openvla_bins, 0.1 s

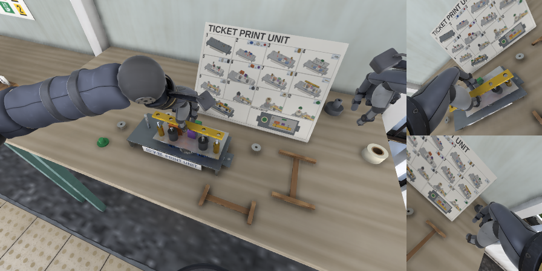R 361 -53 457, 1 64 77, 18 -76 63, 19, tips 15 23 125, 15 71 126, 6 43 74, -10 41 66, -21 39 60. L -42 -33 518, 1 64 77, -37 71 -59, 17, tips 15 -30 124, 23 -62 126, 6 -62 125, -10 -42 56, -22 -42 51. Base. Head 0 50. Camera 1374, -1 -64 -77

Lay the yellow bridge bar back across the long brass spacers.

128 128 128 128 128 128 49 128 128 128 128 128 128 128 128 128 128 128 128 128 128 128 128 128 129 128 128 128 7 128 128 128 128 128 128 128 128 128 128 128 128 128 128 128 128 128 128 128 128
